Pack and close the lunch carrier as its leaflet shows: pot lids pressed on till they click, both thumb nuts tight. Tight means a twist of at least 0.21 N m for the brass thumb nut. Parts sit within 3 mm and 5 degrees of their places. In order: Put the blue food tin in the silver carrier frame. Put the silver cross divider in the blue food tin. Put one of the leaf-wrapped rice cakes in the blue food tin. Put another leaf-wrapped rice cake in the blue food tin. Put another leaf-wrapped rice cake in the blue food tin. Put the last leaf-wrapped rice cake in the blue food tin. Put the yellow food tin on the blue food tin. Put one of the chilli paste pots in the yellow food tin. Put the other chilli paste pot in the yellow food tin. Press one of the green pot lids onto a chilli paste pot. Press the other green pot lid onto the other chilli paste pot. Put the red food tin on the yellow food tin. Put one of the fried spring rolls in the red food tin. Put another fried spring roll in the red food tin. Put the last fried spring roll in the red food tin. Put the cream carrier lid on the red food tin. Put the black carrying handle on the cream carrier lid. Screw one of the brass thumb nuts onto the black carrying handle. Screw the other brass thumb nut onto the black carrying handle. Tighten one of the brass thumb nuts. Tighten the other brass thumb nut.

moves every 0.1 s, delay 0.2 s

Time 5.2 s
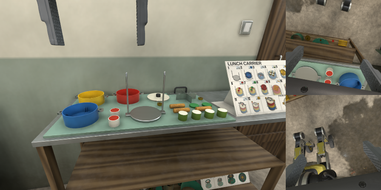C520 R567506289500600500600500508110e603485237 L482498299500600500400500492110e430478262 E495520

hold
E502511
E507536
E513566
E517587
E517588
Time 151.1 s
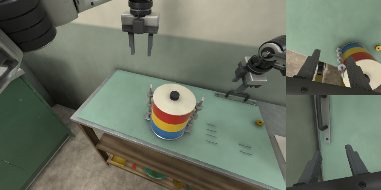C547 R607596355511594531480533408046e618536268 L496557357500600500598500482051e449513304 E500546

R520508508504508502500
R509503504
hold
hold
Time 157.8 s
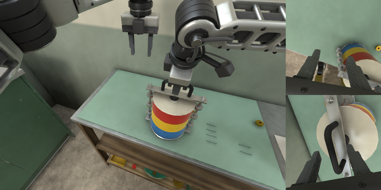C547 R526567325512593535468537413050e590519295 L496557357500600500598500482051e449513304 E500546

R503477499499500500500
R513471505497500501500
R526473514495500502500
R536483522494500502500
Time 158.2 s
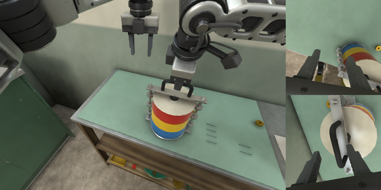C547 R530557327511594533468535412050e592516293 L496557357500600500598500482051e449513304 E500546

R541495527493500502500
R543501529493500503500
R544503529493500503500
R544503529493500502500
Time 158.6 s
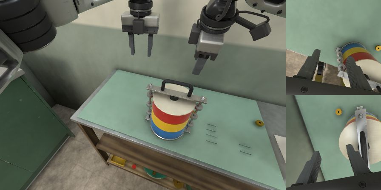C547 R545554336508597524467525409050e601517287 L496557357500600500598500482051e449513304 E500546

R543503528492500502500
R543503528492500502500
R543503529493500502500
R543503529493500502500
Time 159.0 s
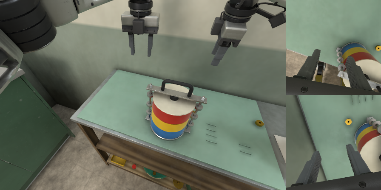C547 R564556349504599512466513407050e603519286 L496557357500600500598500482051e449513304 E500546

R542503528493500502500
R535502523495500501500
R525502517496500501500
R513500510
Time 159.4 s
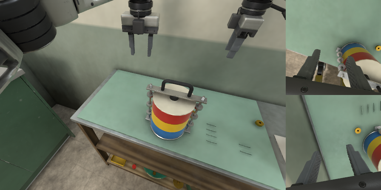C547 R582557360500600502466501406050e597519290 L496557357500600500598500482051e449513304 E500546

hold
hold
hold
R500500500 B500500499
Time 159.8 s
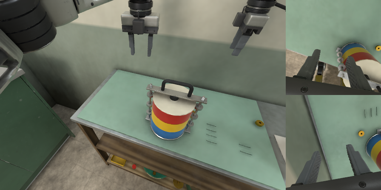C547 R585557363500600500466500406050e593518293 L496557357500600500598500482051e449513304 E500546

B500500491
B500500476
R501500499 L502500500 B500500459
R502500499 B500500445
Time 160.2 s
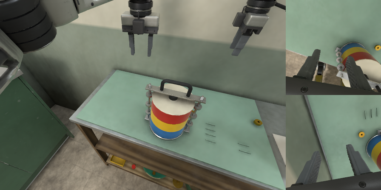C547 R585557362500600500466500406050e593518294 L496557357500600500598500482051e448513303 E500546

R502500499 B500500436
B500500434
B500500436
L500500500 B500500444
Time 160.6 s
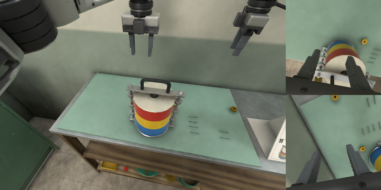C547 R586557362500600500466500406050e592518295 L497557357500600500598500482051e447513302 E500546

B500500455
L499500500 B500500471
R499500501 B500500488
R498500501 L497500500
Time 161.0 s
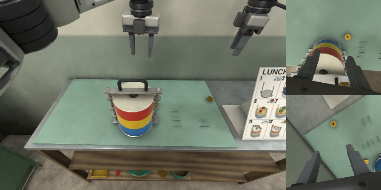C547 R586557362499600500466500406050e593518293 L497557357499600500598501482051e449513303 E500546

L498500500
R499500500
hold
hold
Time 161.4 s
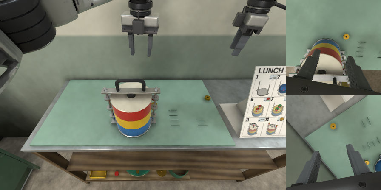C547 R585557362500600500466500406050e594518293 L496557357500600500598500482051e449513304 E500546

hold
L505514498
L510529496
L514542495
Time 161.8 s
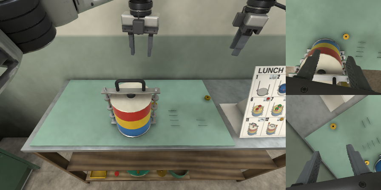C547 R585557362500600500466500406050e594518293 L497559357500600500598500482051e449514304 E500546

L516547495
L518550494
L518550494
L518550494
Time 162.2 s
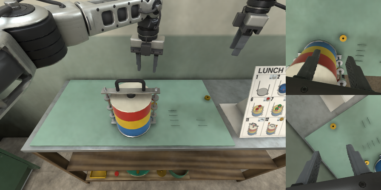C547 R585557362500600500466500406050e594518293 L504579354500600500598500482051e451524305 E500546

L517549494
L514541495
L510530496
L505515498
